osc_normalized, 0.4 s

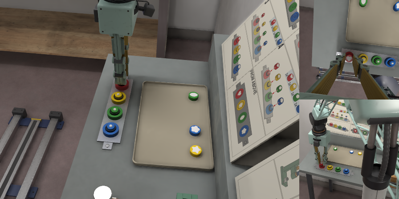R 623 649 56, 0 0 -100, 0 -100 0, 28. Camera 756 -47 635, -5 72 -70, 99 10 3

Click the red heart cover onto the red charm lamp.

[0.000, 0.002, -0.062, 0.000, 0.000, 0.000, 0.99]
